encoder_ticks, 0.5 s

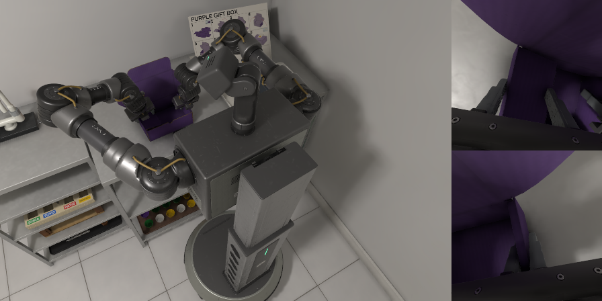R joints 100 1 -119 99 -65 -21 10, 563 -46 31, 45 -2 -89, -4 -100 0, 9. L joints 104 28 -114 114 -55 -16 -6, 553 143 84, 37 -20 -91, -1 -98 21, 64. Torso joints 721. Base. Camera -370 346 1091, 47 -33 -82, -54 -84 3
3181,2065,699,3179,1307,1804,2161,9,3231,2369,748,3345,1422,1865,1981,64,721,0,0,2048

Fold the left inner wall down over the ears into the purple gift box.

3174,2058,689,3182,1308,1773,2172,7,3214,2264,700,3301,1340,1807,2025,46,720,0,0,2048
